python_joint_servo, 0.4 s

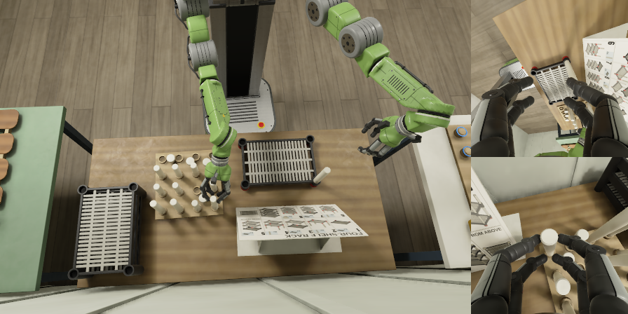R joints -8 4 40 47 142 64 -76, 697 -182 156, 63 -20 -75, -30 -95 0, 23, tips 18 -19 147, 18 19 146, -18 11 145, -18 -11 145. L joints 22 41 47 15 130 150 -104, 599 355 327, -11 -25 -96, 91 -41 0, 52, tips 18 34 147, 18 -34 146, -18 -34 146, -18 34 146. Torso joints 752. Base. Camera 940 -151 1266, -33 5 -94, 10 99 2
right.servo_j([-0.140, 0.073, 0.705, 0.819, 2.483, 1.124, -1.325])
right.gripper.move(0.023)
right.move_thumb(0.018, -0.019, 0.147)
right.move_index(0.018, 0.019, 0.146)
right.move_middle(-0.018, 0.011, 0.145)
right.move_ring(-0.018, -0.011, 0.145)
left.servo_j([0.383, 0.712, 0.812, 0.269, 2.269, 2.621, -1.818])
left.gripper.move(0.052)
left.move_thumb(0.018, 0.034, 0.147)
left.move_index(0.018, -0.034, 0.146)
left.move_middle(-0.018, -0.034, 0.146)
left.move_ring(-0.018, 0.034, 0.146)
torso.move(0.752)
base.move(0.000, 0.000, 0.000)

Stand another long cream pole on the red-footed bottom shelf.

right.servo_j([-0.141, 0.036, 0.783, 0.863, 2.475, 1.218, -1.386])
right.gripper.move(0.003)
right.move_thumb(0.018, 0.006, 0.133)
right.move_index(0.018, -0.018, 0.126)
right.move_middle(-0.018, -0.022, 0.125)
right.move_ring(-0.018, 0.021, 0.125)
left.servo_j([0.383, 0.712, 0.813, 0.269, 2.269, 2.622, -1.818])
left.move_index(0.018, -0.034, 0.147)
left.move_middle(-0.018, -0.034, 0.147)
left.move_ring(-0.018, 0.034, 0.147)
